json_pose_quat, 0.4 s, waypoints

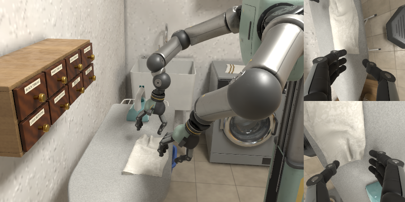R 487 -103 945, 21 -3 -98, 97 -14 21, 75, tips 0 -47 145, 23 45 147, 0 45 147, -23 44 146. L 382 168 981, 45 -27 -85, -83 23 -51, 39, tips 0 29 145, 23 -28 147, 0 -28 146, -23 -28 147. Camera 370 1085 1546, 8 -93 -37, -100 -10 1
{"right": {"position": [0.487, -0.103, 0.945], "rotation": [0.080, 0.753, 0.650, 0.072], "gripper": 0.075, "thumb": [0.000, -0.047, 0.145], "index": [0.023, 0.045, 0.147], "middle": [0.000, 0.045, 0.147], "ring": [-0.023, 0.044, 0.146]}, "left": {"position": [0.382, 0.168, 0.981], "rotation": [0.104, -0.565, 0.779, -0.252], "gripper": 0.039, "thumb": [0.000, 0.029, 0.145], "index": [0.023, -0.028, 0.147], "middle": [0.000, -0.028, 0.146], "ring": [-0.023, -0.028, 0.147]}}

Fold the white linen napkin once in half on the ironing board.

{"right": {"position": [0.477, -0.105, 0.936], "rotation": [0.077, 0.753, 0.650, 0.069], "gripper": 0.069, "thumb": [0.000, -0.043, 0.145], "index": [0.023, 0.041, 0.147], "middle": [0.000, 0.041, 0.147], "ring": [-0.023, 0.040, 0.146]}, "left": {"gripper": 0.040, "index": [0.023, -0.027, 0.147], "ring": [-0.023, -0.028, 0.146]}}
